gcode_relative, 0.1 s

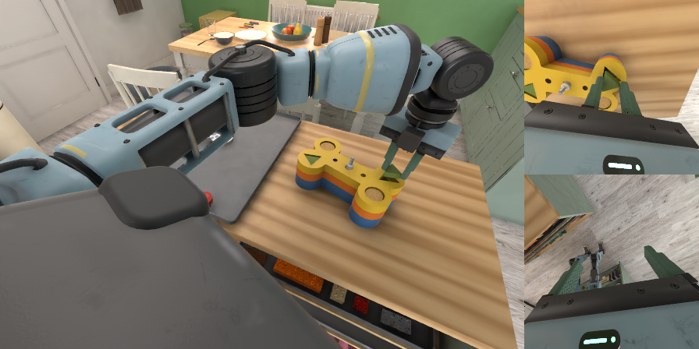R 383 -360 230, 1 0 -100, 0 -100 0, 110. L 610 119 112, 0 0 -100, 3 -100 0, 30. Base. Head 46 46. Camera 155 58 466, 49 50 -72, 72 -70 0

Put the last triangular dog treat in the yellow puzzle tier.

T2 G91 G1 X0.2 Y0.3 Z-3.3 A-0.2 B0.2 C0.0 S27.6
